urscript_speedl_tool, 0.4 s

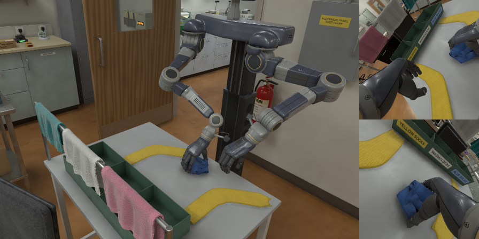R 111 780 1019, 0 100 0, -80 0 -61, 96, tips 15 -14 122, 21 99 126, 4 103 125, -12 102 122, -28 103 103. L 227 640 841, 0 100 0, 98 0 19, 40, tips 15 -20 125, 21 -74 125, 4 -74 125, -12 -75 121, -27 -77 109. Base. Camera 794, 2 46 89, 100 -4 0

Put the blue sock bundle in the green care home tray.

speedl(in_tool([0.000, 0.000, -0.008, 0.00, 0.00, 0.00]), a=5) # right
rq_move(73) # right
set_thumb([0.000, 0.031, 0.002]) # right
set_index([0.000, -0.027, -0.001]) # right
set_middle([0.000, -0.035, -0.001]) # right
set_ring([0.000, -0.036, 0.000]) # right
set_little([0.000, -0.024, 0.009]) # right
speedl(in_tool([0.000, 0.000, 0.000, 0.00, 0.00, 0.00]), a=5) # left
rq_move(149) # left
set_thumb([0.000, 0.000, 0.000]) # left
set_index([0.000, 0.000, 0.000]) # left
set_middle([0.000, 0.000, 0.000]) # left
set_ring([0.000, 0.000, 0.000]) # left
set_little([0.000, 0.000, 0.000]) # left
set_base([0.000, 0.000, 0.000])
